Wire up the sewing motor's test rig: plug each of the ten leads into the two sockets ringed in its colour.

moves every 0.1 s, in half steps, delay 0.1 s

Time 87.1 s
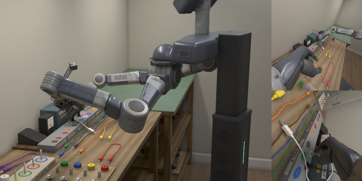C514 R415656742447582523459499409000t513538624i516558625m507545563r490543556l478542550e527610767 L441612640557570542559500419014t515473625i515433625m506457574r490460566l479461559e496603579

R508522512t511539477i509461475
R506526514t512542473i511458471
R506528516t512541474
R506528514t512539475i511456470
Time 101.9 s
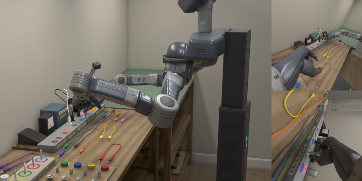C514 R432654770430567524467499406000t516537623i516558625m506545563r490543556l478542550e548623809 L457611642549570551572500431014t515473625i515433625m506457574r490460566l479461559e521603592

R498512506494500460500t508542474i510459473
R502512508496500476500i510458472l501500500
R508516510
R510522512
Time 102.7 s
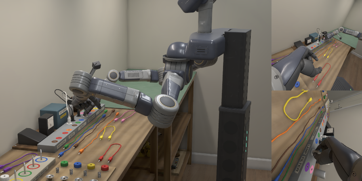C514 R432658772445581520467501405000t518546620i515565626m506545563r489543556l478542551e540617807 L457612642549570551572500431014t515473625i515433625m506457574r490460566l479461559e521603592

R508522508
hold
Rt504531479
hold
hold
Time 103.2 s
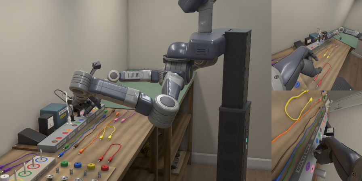C514 R433658773445581520467501405000t517548620i515567626m506545563r489543556l478542551e541618807 L457612642549570551572500431014t515473625i515433625m506457574r490460566l479461559e521603592

R506518504t504527483i510452474
Rt501510495i506468488m500500503r500498504l500500502
R504512498502500498500t499488503i502490498m500497507r501496506l501497505e496494500
R502508494t498481504i500499499m500499506r500499505l501497507
R500502492500500500500t498480504m500499508r500500504
R500488492r500500504l500500504
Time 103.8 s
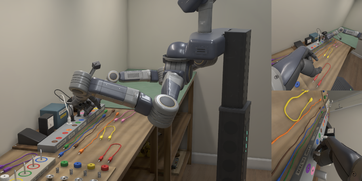C514 R432659771446582520467501405001t516538622i515565625m506543569r490540561l479539556e540617807 L457612642549570551572500431014t515473625i515433625m506457574r490460566l479461559e521603592

R508474490t500495501r500500504l500500502
R516466490t500501500r500500504
R524454490t501502500m500501501r500500502
R528444488498504498500t500501500i500501501
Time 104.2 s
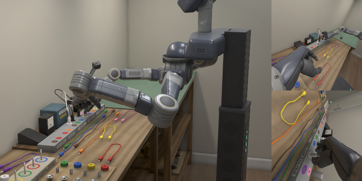C514 R434654769445581520467501406013t515526625i515566625m506543574r490540566l479539559e541615808 L457612642549570551572500431014t515473625i515433625m506457574r490460566l479461559e522603592

R526444476496512490500r500500499
R520452464492522482500t500499500e476458504
R516462442488530476500
R514470426484536472500
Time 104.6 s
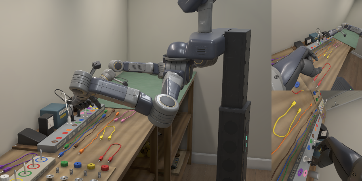C514 R439644764453586522459500409014t515527625i515568626m507544574r490540566l479539559e540609811 L457611642549570551572500431014t515473625i515433625m506457574r490460566l479461559e522603592

R516476408480538470500
R520482398478540472500
R522488388476538474500e452482450
R524492382476536478500
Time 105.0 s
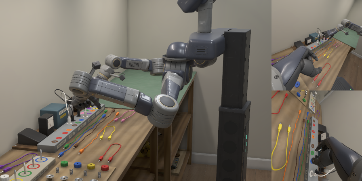C514 R444639741482597517432501426015t515526625i515568626m507544574r490540566l479539559e529603803 L457612642549570551572500431014t515473625i515433625m506457574r490460566l479461559e522603592

R526496382476536480500
R526500380474534482500
R526504382474534484500e470508436
R526508382474534486500e474510434
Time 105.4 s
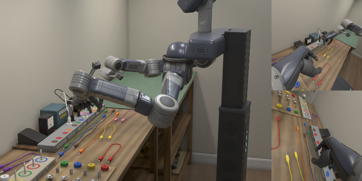C514 R449638714500600501416500446015t515526625i515568626m507544574r490540566l479539559e520602790 L457612642549570551572500431014t515473625i515433625m506457574r490460566l479461559e522603592

R526510382472532488500e478514432
R528514382470532488500e484520430
R528518384470534490500e492526430
R528522386468536492500e496528430
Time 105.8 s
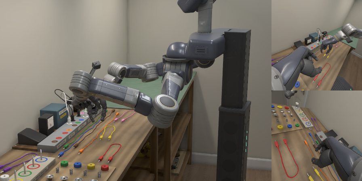C514 R454641690507598482406500466015t515526625i515568626m507544574r490540566l479539559e515605775 L457612642549570551572500431014t515473625i515433625m506457574r490460566l479461559e522603592

R528528392466538494500
R528534398466540498500
R526538410464540500500
R524544426464538502500
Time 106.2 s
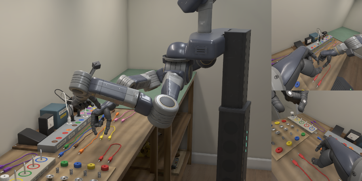C514 R460648662501589455400500497015t515526625i515568626m507544574r490540566l479539559e516613760 L457612642549570551572500431014t515473625i515433625m506457574r490460566l479461559e522603592

R518548448470532502500
R514550466476526504500
R508544482486516504500e518526482
R504536494494506502500e510512490
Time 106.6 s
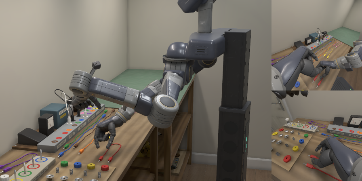C514 R463659650488578438402500520015t515526625i515568626m507544574r490540566l479539559e522624751 L457612642549570551572500431014t515473625i515433625m506457574r490460566l479461559e521603592

R500520500e506506496
R502508502498502500500e502502498
hold
R502498502500500500500
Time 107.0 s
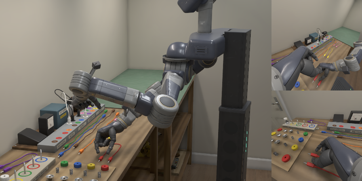C514 R463663650486577437402500522015t515526625i515568626m507544574r490540566l479539559e524626750 L457612642549570551572500431014t515473625i515433625m506457574r490460566l479461559e521603592

hold
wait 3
R502500500
R500504498t500502500i500498500
R494512496
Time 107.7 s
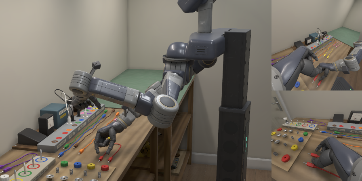C514 R463663650486577437402500521015t515526625i515568626m507544574r490540566l479539559e524626750 L457612642549570551572500431014t515473625i515433625m506457574r490460566l479461559e521603592

R492518494i500497499
R494520498500502502500t500501500
R498520500i500499500
R502512500
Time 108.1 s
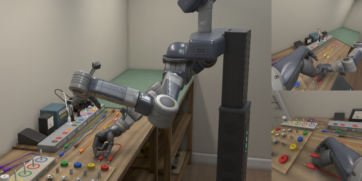C514 R461667649485577437402500522011t515528625i515564625m507544574r490540566l479539559e524626748 L457612642549570551572500431014t515473625i515433625m506457574r490460566l479461559e521603592

R504506500
hold
Rt499500500
Rt499504500i500494500
Rt499505500
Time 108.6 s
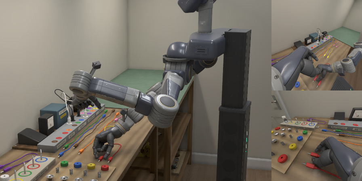C514 R461668649485576437402500522011t516529625i515565626m507544574r490540566l479539559e525627748 L457612642549570551572500431014t515473625i515433625m506457574r490460566l479461559e521603592

R502502502500500500500t499506500i500493500
Rt499506500i501492500
Rt499506499i501493499
Rt499502499
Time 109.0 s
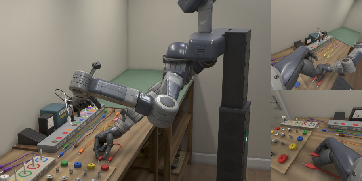C514 R461668649485576437402500522003t516533625i516559627m507544574r490540566l479539559e525627748 L457612642549570551572500431014t515473625i515433625m506457574r490460566l479461559e521603592

R504504500t500513496i502486495m500500498r500500499l500500499
Rt501524490i504476489m500500497r500500497l501500497
Rt502531486i506470484m500500497
Rm500500497r500500497l501501497
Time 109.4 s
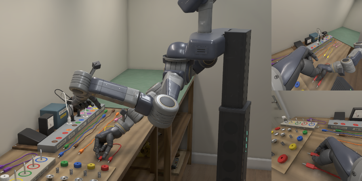C514 R461668649485576437402500522001t516534625i516556626m507544573r490540565l478539559e525627748 L457612642549570551572500431014t515473625i515433625m506457574r490460566l479461559e521603592

Rt502530487m500500497r500500497l501501498
Ri505470485m500500497l500500498
Rm500500497r500500497l500500498
hold
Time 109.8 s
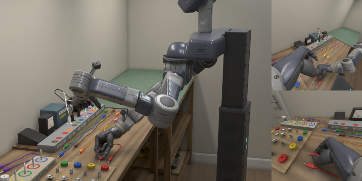C514 R461668649486576437402500522000t516535624i516556626m507544569r490540561l479540555e525627748 L457612642549570551572500431014t515473625i515433625m506457574r490460566l479461559e521603592

Rm500500497r500501497l500501498
hold
Rt503530487m500500497r500501498l500501498
hold
R502500502
R502494502m500501498r500501499l500501499
R502480504504496500500
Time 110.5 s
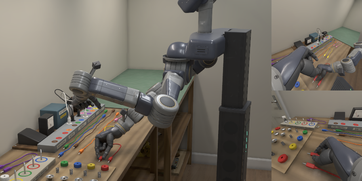C514 R461668649486576437402500522000t516535624i516556626m507544564r490541557l478541552e525627748 L457612642549570551572500431014t515473625i515433625m506457574r490460566l479461559e521603592

R502462506506492498500t502523491i504477489
R504448516516484498500t501514495i502485494r499501499
R504440526526476498500e466452520
R506442536532468498500t502516495i503483494e464444524
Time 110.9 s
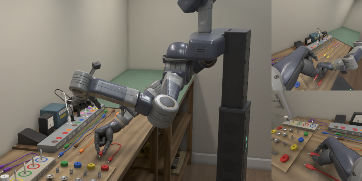C514 R461661651490581441401500516000t516535624i516556626m507545562r490542556l478542551e522624750 L457612642549570551572500431014t515473625i515433625m506457574r490460566l479461559e521603592

R506448546536466498500t502519493i504480492e470446526
R504454554538464502500t502522492i504477490r500501500e474448528
R500458560538464504500t502520493i502479491
R494462564536464506500t504521492i498477489
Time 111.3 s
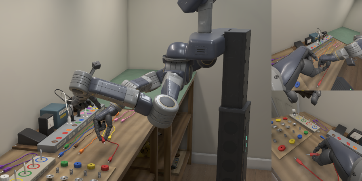C514 R462651661502593464400499490000t515536624i522556626m507545562r490543556l478542551e515612756 L457612642549570551572500431014t515473625i515433625m506457574r490460566l479461559e521603592

R488466566536464508500t506520493i502479491
R480470568536464512500t505515495i502486494r500500499
R472474566536464514500i500485494
R462480564534464516500e492462522
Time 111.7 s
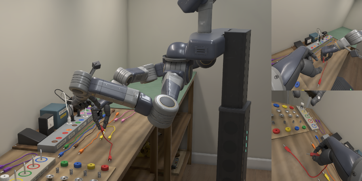C514 R459643676502600492407499464001t516535625i518556626m507545562r490543556l478542551e512603763 L457612642549570551572500431014t515473625i515433625m506457574r490460566l479461559e521603592

R452484560532466518500e496468522
R444486556530466522500e496472516
R438492552530464524500t501518494i503482493
R434496546528464526500t502521492i504479491
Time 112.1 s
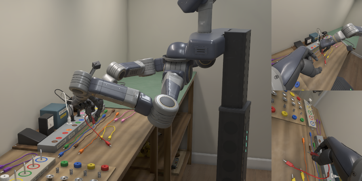C514 R449640689490599513418499443001t518535625i516556626m507545562r490543555l478542551e511596768 L457612642549570551572500431014t515473625i515433625m506457574r490460566l479461559e522603592

R430500542526464528500t502524491i505476490
R432504536524466530500t502526489i505474488
R434510530522466530500t502529487i506471486
R442514526520464532500t502530486i506470484e502508506
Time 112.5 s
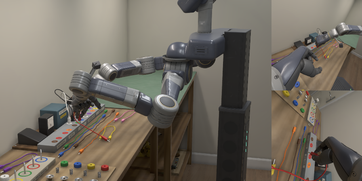C514 R431640700462588528439499421000t518535625i516556626m507545562r490543555l478542551e511595770 L457612642549570551572500431014t515473625i515433625m506457574r490460566l479461559e522603592

R452518522518466532500e504512510
R464526516512472528500t502529487e506520508
R476534510508478522500
R490534506506486514500t501522491i504477490
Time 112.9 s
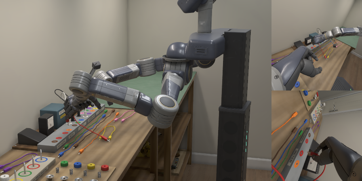C514 R418644705437573526461499408000t518536624i516556626m507545562r490543555l478542551e512598772 L457612642549570551572500431014t515473625i515433625m506457574r490460566l479461559e522603592

R500530502502494506500t500514495i503485494
R502518500500498504500i502485494
R504508500
hold
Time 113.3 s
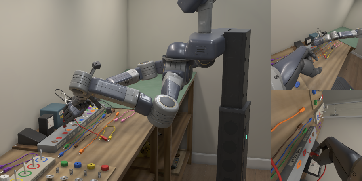C514 R416650705430568523467499406001t518535624i517556626m507545562r490543555l478542551e513602772 L457612642549570551572500431014t515473625i515433625m506457574r490460566l479461559e522603592

hold
hold
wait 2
R504502500504500504500
R504504502510500508500
